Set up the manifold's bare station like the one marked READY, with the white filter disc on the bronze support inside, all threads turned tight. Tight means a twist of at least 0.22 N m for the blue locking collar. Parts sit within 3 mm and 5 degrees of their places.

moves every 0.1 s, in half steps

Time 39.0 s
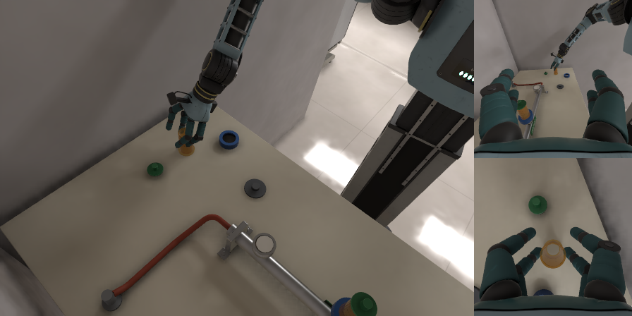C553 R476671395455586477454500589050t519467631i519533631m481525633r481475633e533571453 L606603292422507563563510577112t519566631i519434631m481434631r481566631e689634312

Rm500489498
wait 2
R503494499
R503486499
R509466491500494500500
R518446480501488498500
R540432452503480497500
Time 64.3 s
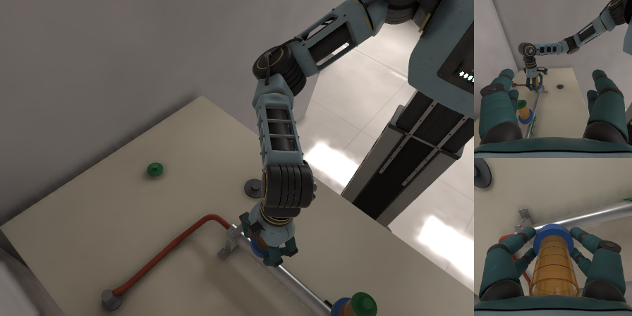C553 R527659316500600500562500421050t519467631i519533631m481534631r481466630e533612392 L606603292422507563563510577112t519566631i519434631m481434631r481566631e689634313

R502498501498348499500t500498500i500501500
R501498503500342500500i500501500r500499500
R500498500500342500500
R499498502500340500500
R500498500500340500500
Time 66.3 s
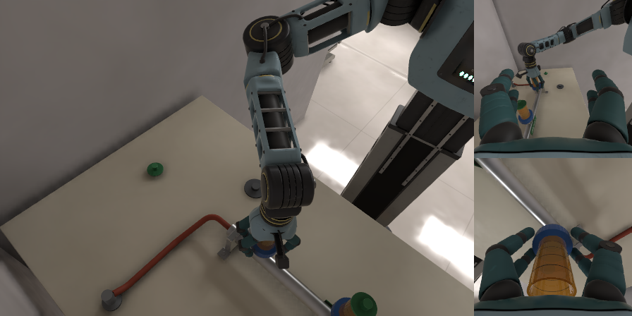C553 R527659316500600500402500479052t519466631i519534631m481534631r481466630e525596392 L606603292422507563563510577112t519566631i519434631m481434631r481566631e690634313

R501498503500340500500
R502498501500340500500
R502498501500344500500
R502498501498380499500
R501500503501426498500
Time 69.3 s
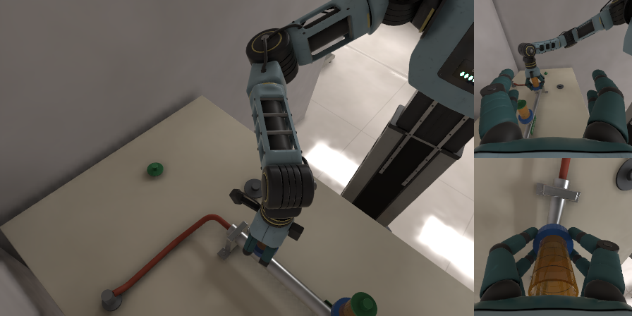C553 R528659315500600500561500579042t519471631i519529631m481529631r481472631e528603392 L606603292422507563563510577112t519566631i519434631m481434631r481566631e689634312

R499498502500662500500e514526498
R498498504500662500500
R498500504502662501500
R499500502502664501500
R499498502502662501500
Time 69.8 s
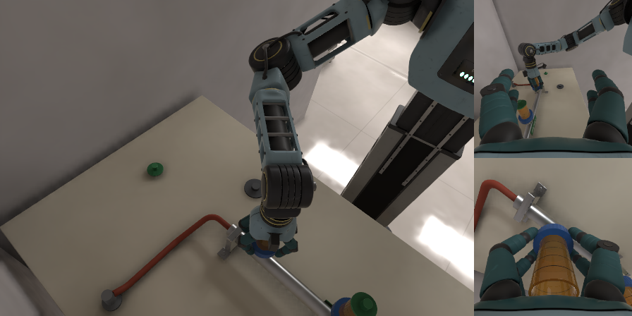C553 R527659315500600500598500482042t519471631i519530631m481529631r481472631e530608392 L606603292422507563563510577112t519566631i519434631m481434631r481566631e689634312

R499500502500662500500
R501498503500662500500
R501500503500660500500
R501498503500624500500
R501498503500576500500
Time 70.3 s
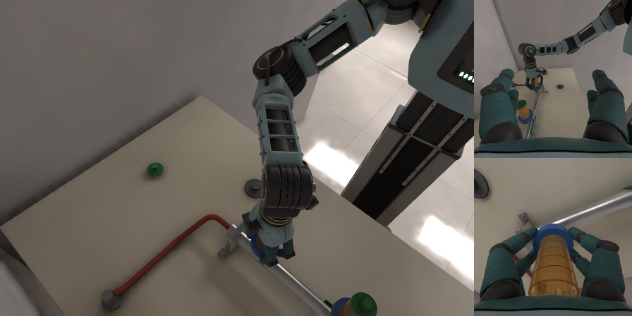C553 R527659316500600500538500408042t519471631i519530631m481529631r481472631e533612392 L606603292422507563563510577112t519566631i519434631m481434631r481566631e689634312

hold
hold
hold
hold
R501498503500496500500t499506499i500488498m500490498r500509498
R501498503500492500500t500502499i500495499m500496499r500504499
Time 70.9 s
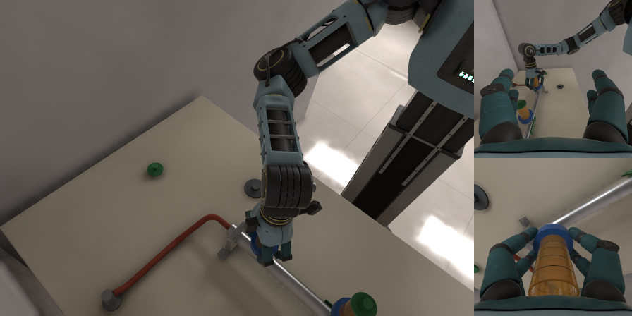C553 R527659316500600500530500405042t519471631i519530631m481529631r481472631e534613392 L606603292422507563563510577112t519566631i519434631m481434631r481566631e689634312

R501498503500478500500t500499500i500501500m500501500r500499500
R501498503500460500500t500497500i500503500m500503500r500497500
R501498503500422500500t500496500i500504500m500504500r500496500
R502498501500386500500
R502498501500358500500
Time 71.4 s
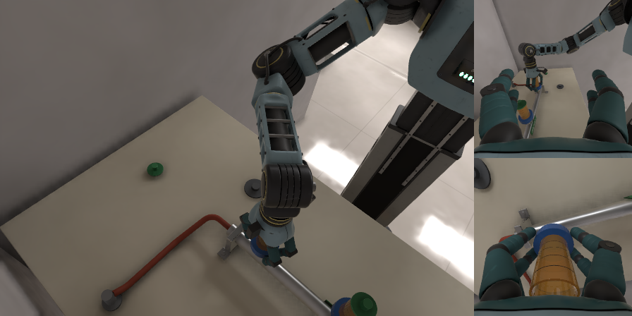C553 R527659316500600500561500421050t519467631i519534631m481533631r481468631e532611392 L606603292422507563563510577112t519566631i519434631m481434631r481566631e689634313

R501498503500346500500m500502500r500498500
R499496502500342500500
R501496503500340500500t500499500
R502496501500338500500r500499500
R502498501500338500500
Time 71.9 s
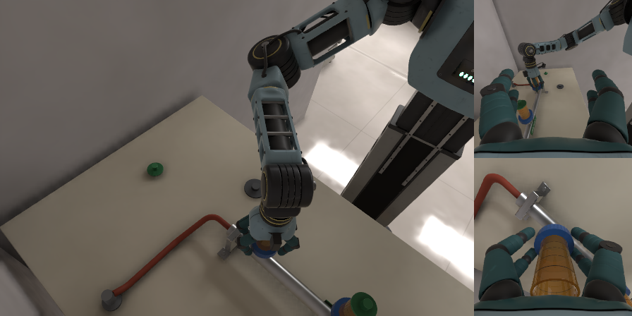C553 R527659316500600500599500513052t519466630i519534631m481534631r481467631e529606392 L606603292422507563563510577112t519566631i519434631m481434631r481566631e689634313

R502498501500338500500
R501498503498340499500
R501498503500338500500
R501498503498338499500
R501498503500338500500
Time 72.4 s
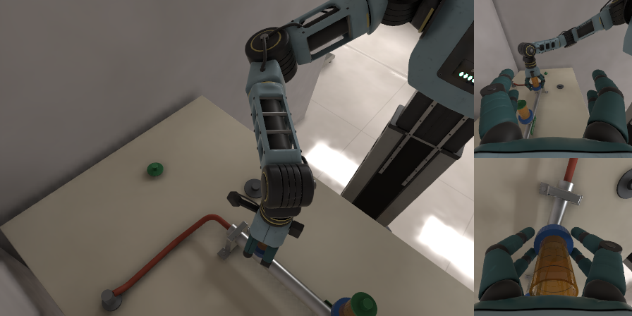C553 R527659316500600500534500594052t519466630i519534631m481534631r481466630e527602392 L606603292422507563563510577112t519566631i519434631m481434631r481566631e689634313

R501498503500340500500
R501498503500340500500
R502498501498338499500
R502500501498338499500
R502498501498338499500
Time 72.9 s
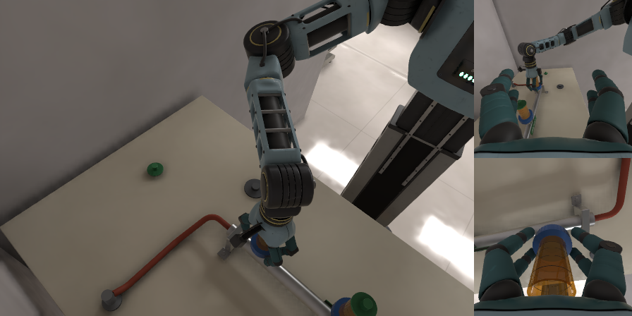C553 R527659316500600500433500574052t519466630i519534631m481534631r481466630e526599392 L606603292422507563563510577112t519566631i519434631m481434631r481566631e689634313

R501498503500338500500
R501498503500338500500
R501498503500338500500
R501500503500340500500
R501498503500340500500
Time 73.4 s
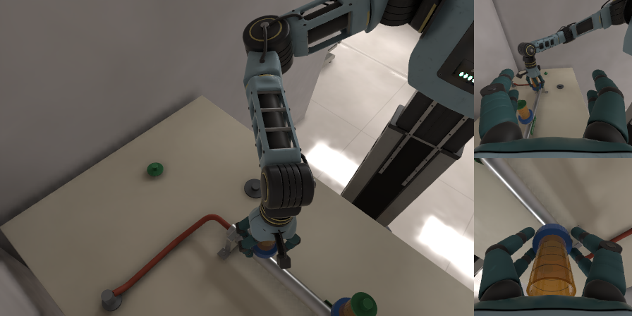C553 R527659316500600500403500475052t519466630i519534631m481534631r481466630e525596392 L606603292422507563563510577112t519566631i519434631m481434631r481566631e689634313

R502498501500340500500
R502498501498338499500
R502498501498346499500
R501500503500386500500
R501500503500434500500
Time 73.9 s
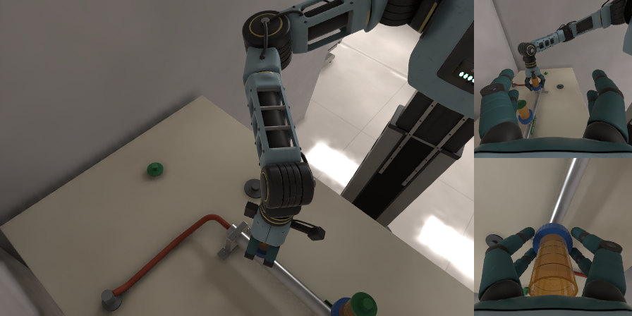C553 R527659316500600500471500404052t519466630i519534631m481534631r481466630e524594392 L606603292422507563563510577112t519566631i519434631m481434631r481566631e689634313

hold
R502498501
hold
hold
R502498501500516500500t499506500i500494500m500494500r500506500
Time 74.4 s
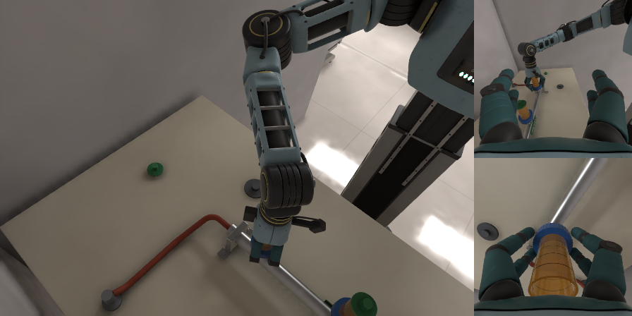C553 R527659316500600500483500402052t519466630i519534631m481534631r481466630e524593392 L606603292422507563563510577112t519566631i519434631m481434631r481566631e689634312

R502498501500538500500t499512500i500488500m500488500r500512500
R501500503500578500500i500488500m500488500
R502500501500616500500t500501500i500499500m500499500r500501500
R502500501500642500500t500504499i500493498m500495498r500505499
R500500500500656500500t500507498i500488497m500489497r500510497
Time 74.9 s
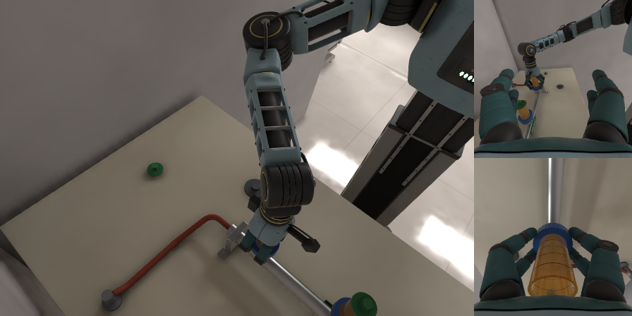C553 R527659316500600500428500430045t518469631i519530631m481529631r481470631e524594392 L606603292422507563563510577112t519566631i519434631m481434631r481566631e689634312

R502500501500660500500t500509498i500487497m500488497r500513497
R502500501500662500500
R502500501500662500500e508520497
R500500500500662500500
R500500500502662501500
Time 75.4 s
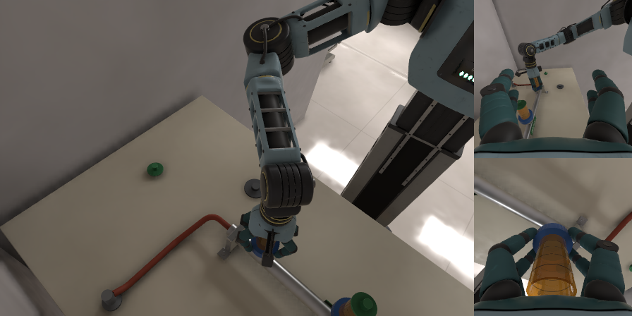C553 R527659316501600500405501531043t519470631i519529631m481528631r481471631e525597392 L606603292422507563563510577112t519566631i519434631m481434631r481566631e689634312

R500498500502662501500
R498500499502662501500
R498500499500662500500
R498500499499662502500
R497500501499662502500
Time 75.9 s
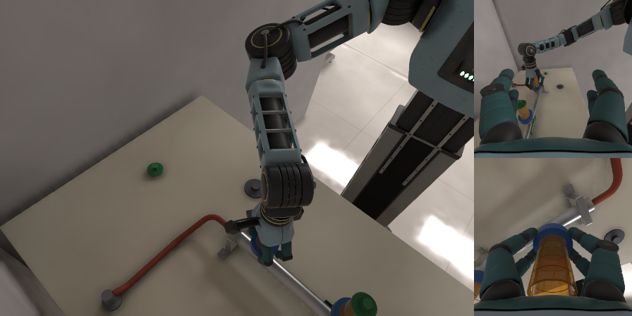C553 R528659316501600500483500598043t518470631i519530631m481529631r481471631e526601392 L606603292422507563563510577112t519566631i519434631m481434631r481566631e689634312

R497498501502662501500
R497500501502662501500
R497500501502662501500
R497500503502662501500
R498498504500662500500
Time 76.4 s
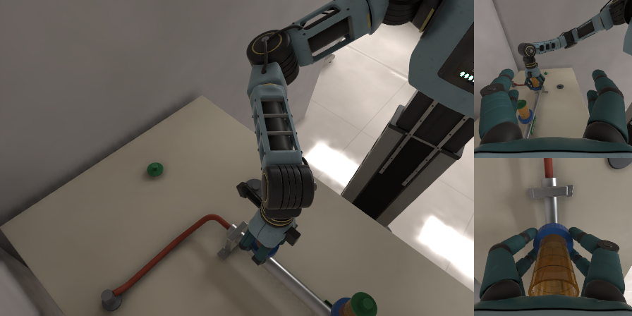C553 R528659315500600500579500561044t518470631i519530631m481529631r481472631e528604392 L606603292422507563563510577112t519566631i519434631m481434631r481566631e689634313

R498498504500662500500e514526498
R498500504500662500500
R498500504500662500500
R500500504502662501500
R500500504502662501500
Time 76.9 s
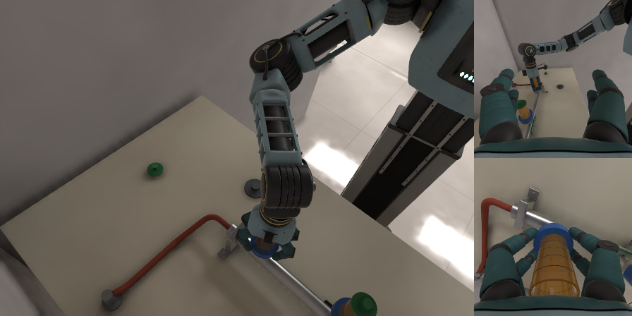C553 R527659315500600500591500459044t519471631i519530631m481529631r481472631e531609392 L606603292422507563563510577112t519566631i519434631m481434631r481566631e689634313

R501498503500662500500
R501498503500654500500
R501498503500614500500
R501498503500568500500
hold
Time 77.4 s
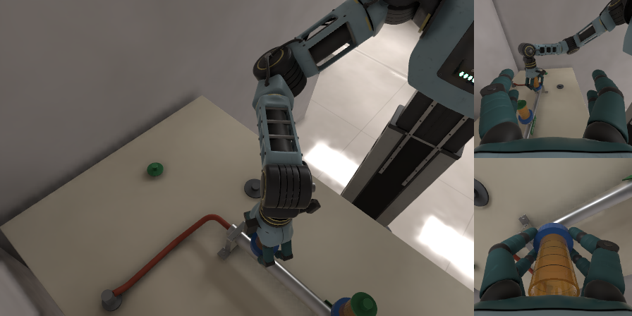C553 R527659316500600500533500405044t519470631i519530631m481529631r481472631e533612392 L606603292422507563563510577112t519566631i519434631m481434631r481566631e689634313

hold
hold
hold
R502498501500496500500t500506499i500490498m500491498r500508498
R502498501500492500500t500502500i500497500m500497500r500503500
R502498501500478500500t500499500i500501500m500501500r500499500
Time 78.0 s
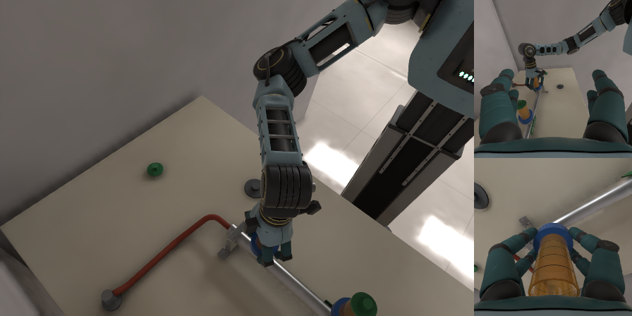C553 R527659316500600500532500405044t519470631i519531631m481529631r481471631e533612392 L606603292422507563563510577112t519566631i519434631m481434631r481566631e689634313

R501498503500460500500t500497500i500503500m500503500r500497500
R501500503500426500500t500496500i500504500m500504500r500497500
R501498503500394500500t500497500
R502498501500368500500t500499500
R501498503500358500500r500498500
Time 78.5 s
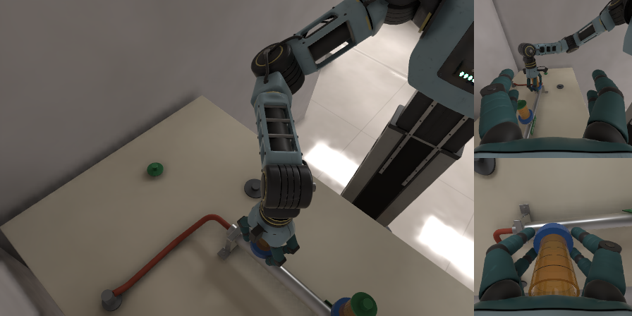C553 R527659316500600500574500432052t519466631i519535631m481533631r481468631e532610392 L606603292422507563563510577112t519566631i519434631m481434631r481566631e689634313

R501498503498352499500t500499500m500501500r500498500
R501500503498352499500r500498500
R501498503498350499500m500501500
R502500501500350500500
R502498501500350500500
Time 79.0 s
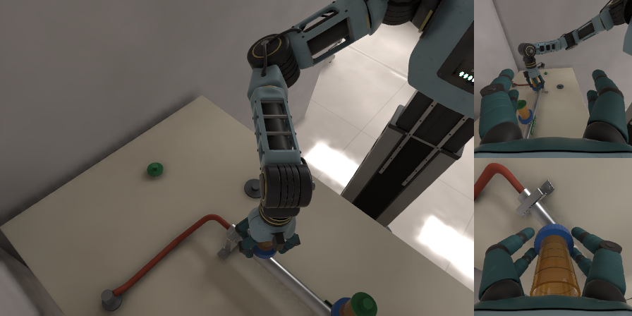C553 R527659316500600500597500525053t519465631i519535631m481534631r481466631e529606393 L606603292422507563563510577112t519566631i519434631m481434631r481566631e689634313

R502498501500358500500
R501498503500396500500
hold
hold
hold
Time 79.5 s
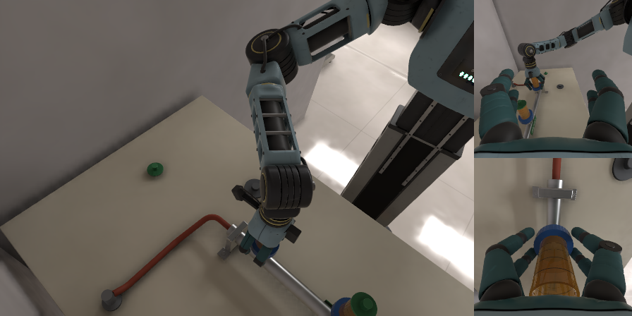C553 R527659316500600500562499578053t519465631i519535631m481534631r481466631e528603392 L606603292422507563563510577112t519566631i519434631m481434631r481566631e689634313

hold
hold
R502498501500512500500t500506500i500494500m500494500r500506500
R502498501500530500500t500512500i500488500m500488500r500512500
R502498501500558500500t500512500i500488500m500488500r500512500
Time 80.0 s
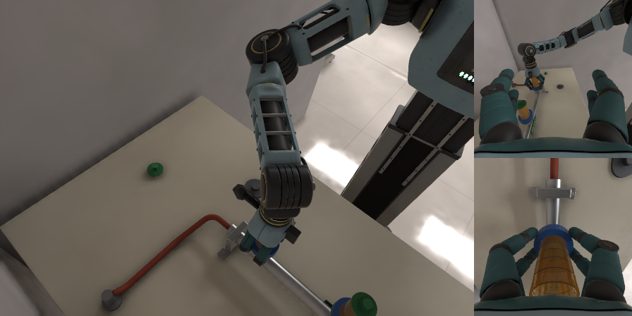C553 R527659316500600500568499574042t519472631i519530632m481531632r481470631e528603392 L606603292422507563563510577112t519566631i519434631m481434631r481566631e689634313

R501498503499582502500t500499500i500499500m500498500r500501500
R501500503499600502500t500501499i500494498m500493498r500506498
R501500503500610500500t500505498i500488497m500487497r500512497e512520497
R502500501500614500500t500508498i500486496m500485496r500514496
R500498500500614500500
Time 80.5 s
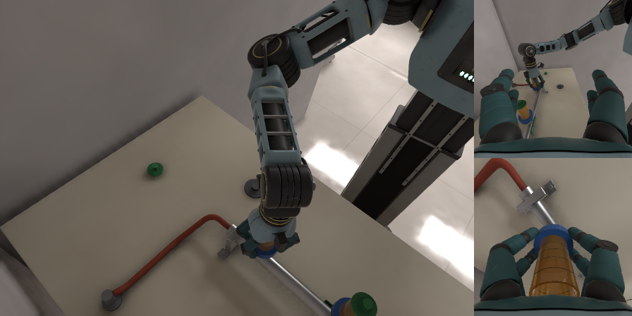C553 R527659316500600500599500515041t519472630i519529631m481530631r481471631e529606392 L606603292422507563563510577112t519566631i519434631m481434631r481566631e689634313

R500498500500614500500r500513497
R500498500500614500500i500488497
R500498500500612500500
R500498500500606500500
R500498500500590500500
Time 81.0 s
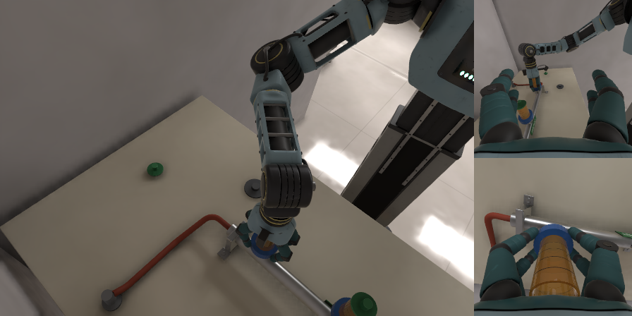C553 R527659316500600500583500445041t519472630i519529631m481530631r481471631e531609392 L606603292422507563563510577112t519566631i519434631m481434631r481566631e689634313

R500498500500572500500
R500498500500546500500
R500498500500526500500
hold
hold
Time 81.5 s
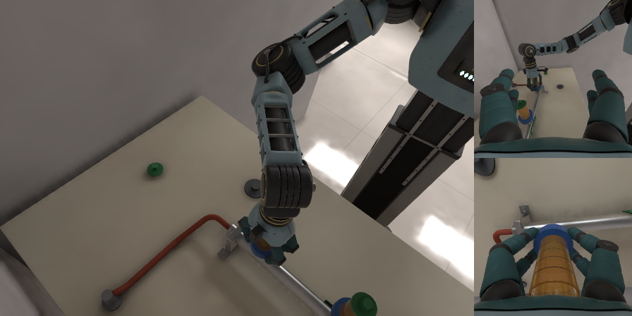C553 R528659316501600500567500426041t519472630i519529631m481530631r481471631e532611392 L606603292422507563563510577112t519566631i519434631m481434631r481566631e689634313

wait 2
Rt500503500i500494499m500493499r500506499
Rt499500500i500501500m500501500r500501500
Rt500498500i500502500m500502500r500498500
Rt500496500i500504500m500504500r500496500
Rt500494500i500506500m500506500r500493500
Rt500494500i500506500m500505500
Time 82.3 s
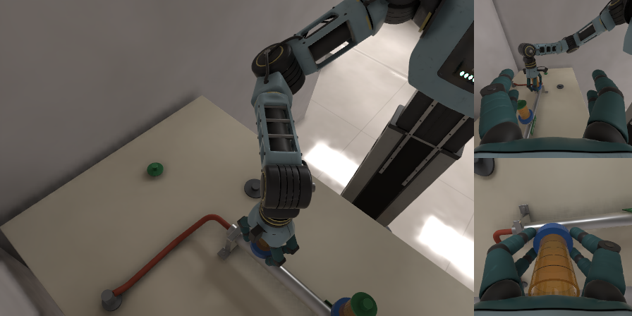C553 R527659315501600500566500425050t519467631i519533631m481534631r481467631e532611392 L606603292422507563563510577112t519566631i519434631m481434631r481566631e689634313

Rt500496500i500504500m500503500r500496500
Rt500499500i500501500
hold
R501498503
R501496503
R501490503
R501474503
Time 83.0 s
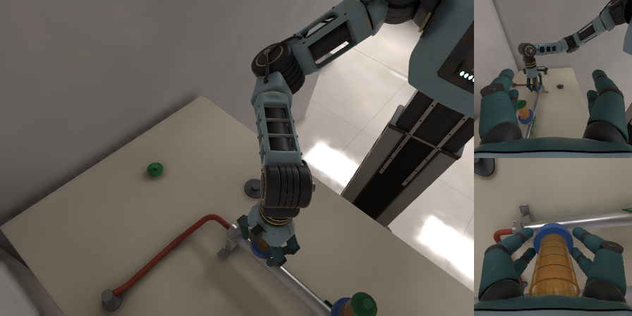C553 R527659316501600500566500425057t519464631i519537631m481536631r481464631e532610392 L606603292422507563563510577112t519566631i519434631m481434631r481566631e690634313

R501448503
R501416503
R502384501
R497370507498482504500e466432493
R488372516497450507500e453408511
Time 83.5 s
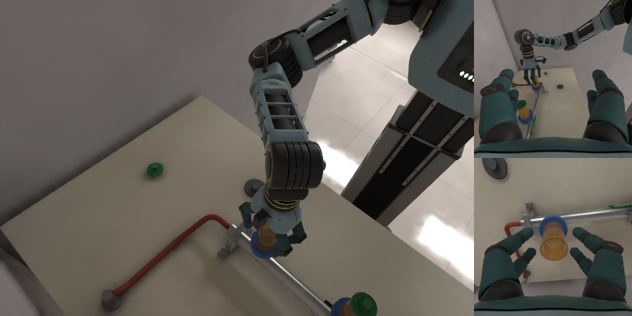C553 R527643316500600499567499426057t519464631i519537631m481536631r481463631e529605391 L606603292422507563563510577112t519566631i519434631m481434631r481566631e690634313

R466396539496416514500e449406545
R440428567495386520500
R416462591498368523500
R399492610501360527500
R388516618505360531500
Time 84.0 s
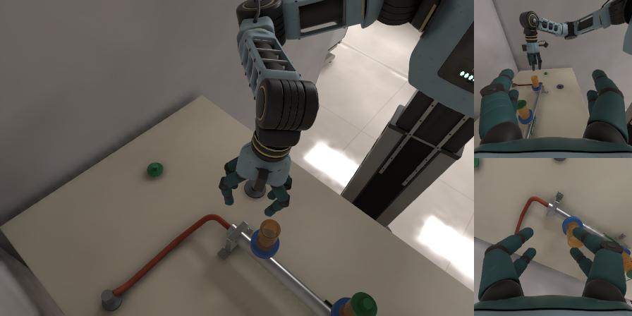C553 R515630327490599492599509487057t519464631i519537631m481536631r481463631e521591407 L606603292422507563563510577112t519566631i519434631m481434631r481566631e690634313

R384536623509364533500
R384548623510370535500
R385556621514376537500
R385562619515380538500
R386566617519380540500
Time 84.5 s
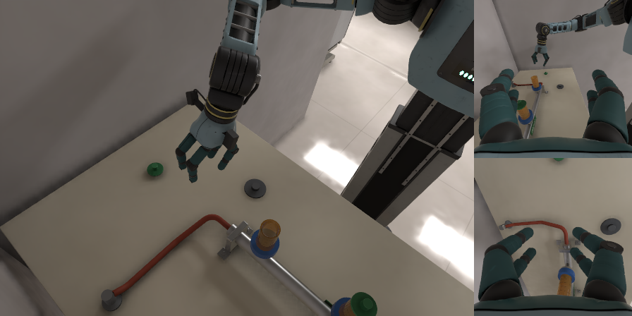C553 R492639350477596484569527567057t519464631i519537631m481536631r481463631e522582433 L606603292422507563563510577112t519566631i519434631m481434631r481566631e689634313

R387572615523380541500
R388578613526380545500
R391584606528378548500
R397590598531376552500
R413588579532386550500
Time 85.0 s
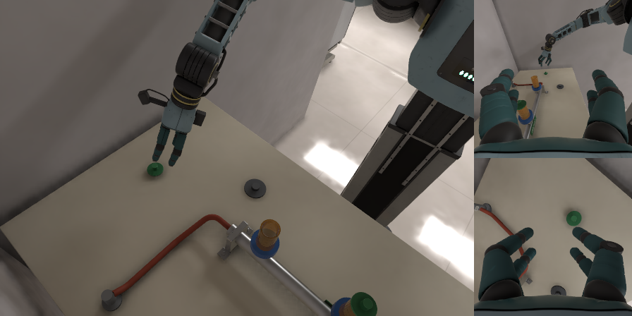C553 R470655371466591476490521597057t519464631i519536631m481536631r481463631e527576444 L606603292422507563563510577112t519566631i519434631m481434631r481566631e689634313

R434584553529402547500
R457568531523428535500
R479550512516456523500
R492530503508480512500
R498514499
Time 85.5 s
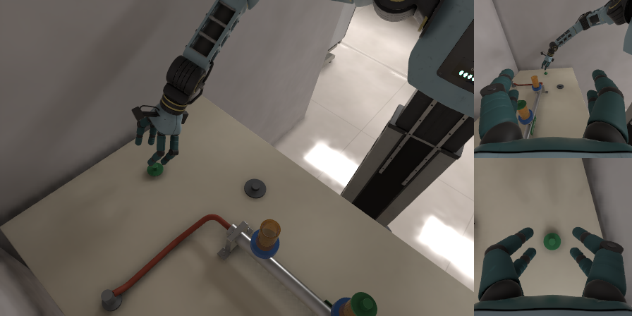C553 R460667377459587472444500583057t519464631i519536631m481536631r481463631e526580443 L606603292422507563563510577112t519566631i519434631m481434631r481566631e689634313

hold
hold
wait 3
R504498500
R505498498
hold
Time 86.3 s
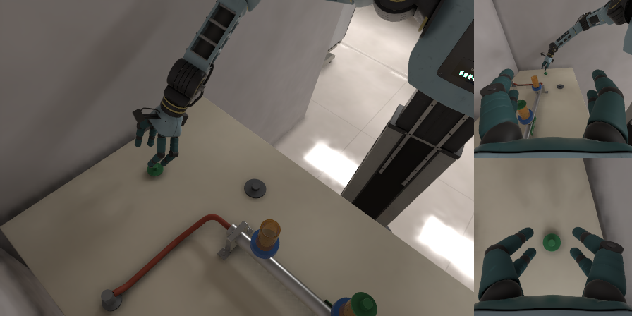C553 R460668377458586472443500582057t519464631i519536631m481536631r481463631e526580442 L606603292422507563563510577112t519566631i519434631m481434631r481566631e689634313

hold
hold
R503500499t500506500i500494500m500494500r500506500
R501506498t500512500i500488500m500488500r500512500
R497522492t500512500i500488500m500488500r500512500
R492538488t500502499i500496499m500496499r500504499
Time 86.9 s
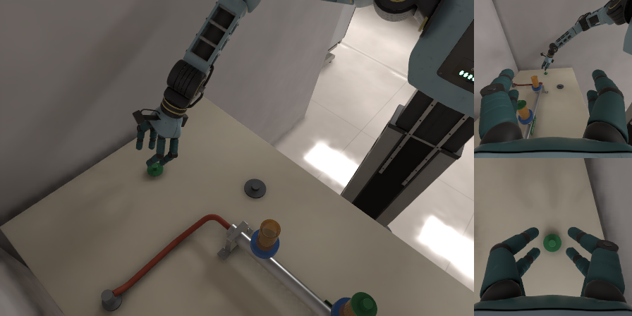C553 R460669377458586472443500582038t519474631i519528631m481528631r481472631e526581442 L606603292422507563563510577112t519566631i519434631m481434631r481566631e689634313

R489550486t500509498i500485496m500485496r500515496
R489552486500500500500t500503500i500495499m500495499r500505499
R492542490t500511498i500484496m500484496r500516496
R496528494t500501500i500498500m500498500r500502500
Rt500497501i500505502m500505502r500495502
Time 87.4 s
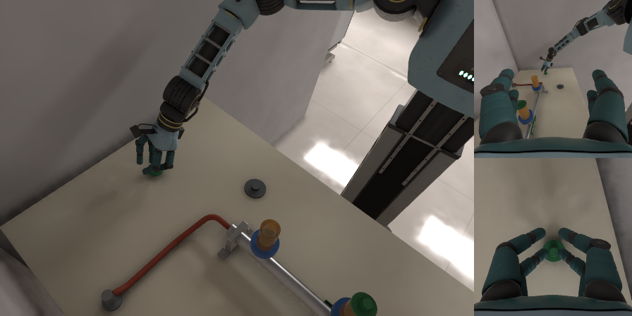C553 R457678374459587472443500582016t519482629i519514628m481514628r481485628e525589436 L606603292422507563563510577112t519566631i519434631m481434631r481566631e689634313

R502504501500500500500m500509503
Rm500507502r500493502
Rr500497501
Rm500501500
hold
Rm500493500r500507500
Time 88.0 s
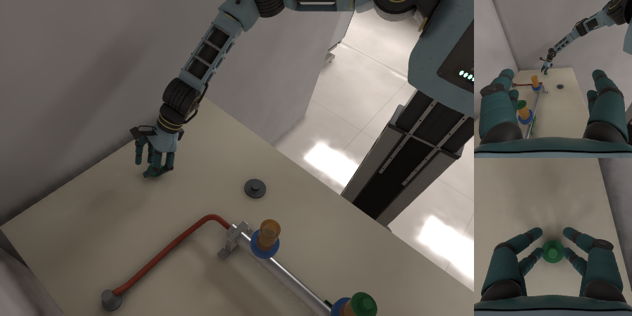C553 R457679374459587472443500582029t519477631i519523631m481523631r481477631e525589436 L606603292422507563563510577112t519566631i519434631m481434631r481566631e689634313

hold
Rm500493500r500507500
Rm500493499r500508499
Rm500492499r500508499
Rm500492499r500508499
Rr500508498
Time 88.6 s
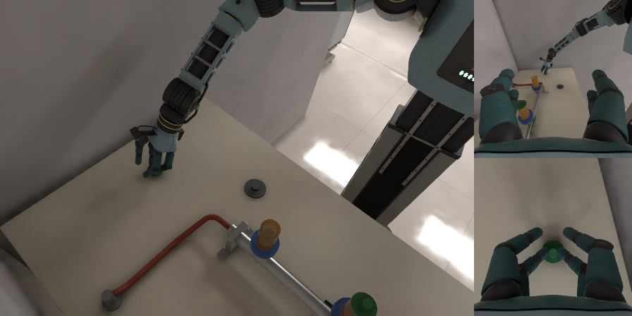C553 R457679374459587472443500582029t519477631i519523631m481514632r481486632e525589436 L606603292422507563563510577112t519566631i519434631m481434631r481566631e689634313

Rm500491498r500509497
Rr500509497
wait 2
R502494501
R503486499
R506468496500496500500
R514446489500492500500
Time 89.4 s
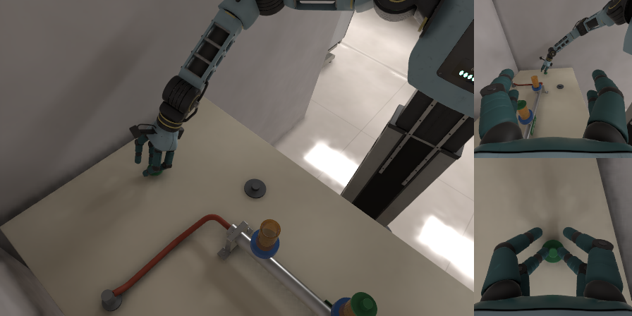C553 R457677374459587471442500582029t519477631i519523631m481514632r481486632e525588436 L606603292422507563563510577112t519566631i519434631m481434631r481566631e689634313

R536428470503486499500
R561418449503482497500
R588416428503476497500
R605414416503474497500
R616418411502472496500
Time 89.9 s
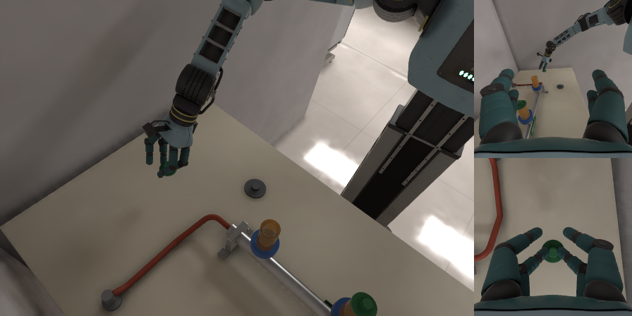C553 R471661362464588468432499573029t519477631i519523631m481514632r481486632e525581440 L606603292422507563563510577112t519566631i519434631m481434631r481566631e689634313

R622418409502474496500
R625420410501472498500
R628420414501472498500
R629418416501472498500
R630418419501472498500
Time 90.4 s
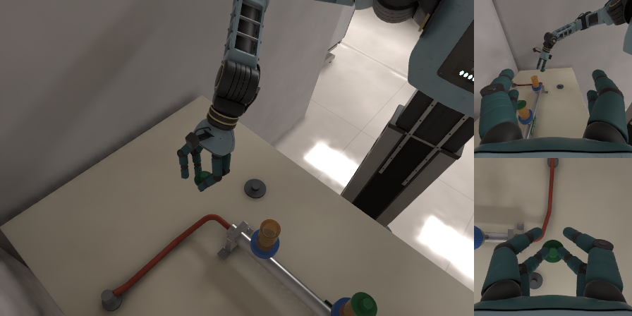C553 R494646345471588463420499560029t519477631i519523631m481514632r481486632e525580440 L606603292422507563563510577112t519566631i519434631m481434631r481566631e689634313

R633416423499470497500
R634414425498468499500
R632414433498464499500
R627416440498462499500e484514453
R613428451497460501500
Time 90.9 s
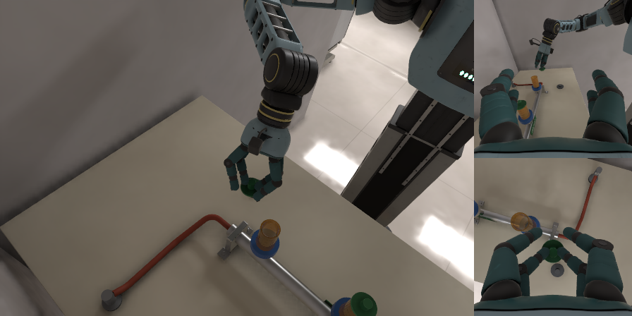C553 R519630332480588457409500541029t519477631i519523631m481514632r481486632e522583433 L606603292422507563563510577112t519566631i519434631m481434631r481566631e689634313

R594446460496460500500
R562478465496464500500
R534506469496472500500
R515520478497482501500
R505520485
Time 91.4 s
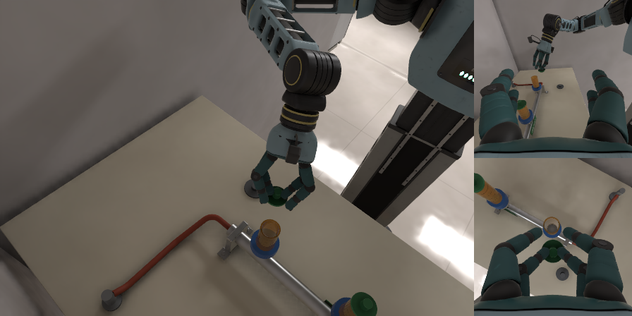C553 R529628325489587452403500522029t519477631i519523631m481514632r481486632e521586427 L606603292422507563563510577112t519566631i519434631m481434631r481566631e689634313

hold
R502504496
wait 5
R501500503
hold
hold
hold
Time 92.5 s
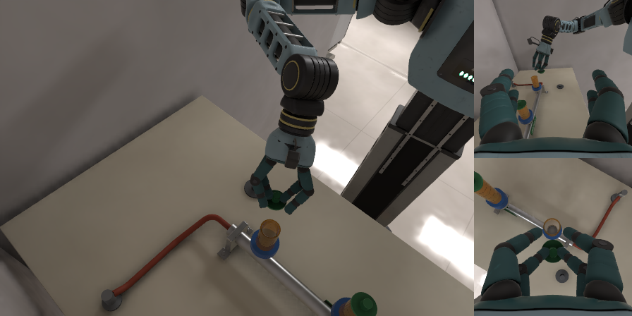C553 R529629324489587452402500521029t519477631i519523631m481514632r481486632e521586426 L606603292422507563563510577112t519566631i519434631m481434631r481566631e689634313

R502498496
R501498489
R497498472
R494500455
R491506443
